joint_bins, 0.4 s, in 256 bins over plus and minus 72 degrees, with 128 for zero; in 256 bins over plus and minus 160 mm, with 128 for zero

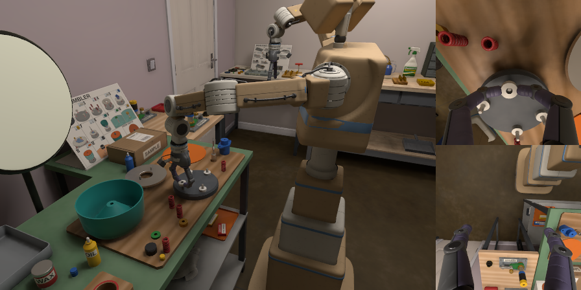R joints -22 137 37 121 -68 38 63, 317 -350 1156, 0 0 -100, 0 100 0, 126, tips 0 -74 146, 0 74 147. L joints 90 35 -111 64 -70 9 -82, 465 367 910, 0 0 -100, 92 -39 0, 21, tips 0 21 130, 0 -17 130. Torso joints 576. Base. Camera 5 1092 1495, 36 -82 -45, -92 -39 -1

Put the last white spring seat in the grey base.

128 128 128 128 128 128 128 255 128 128 128 128 128 128 123 126 127 123 132 128 127 13 128 128 128 128 128 128 128 128 128 128
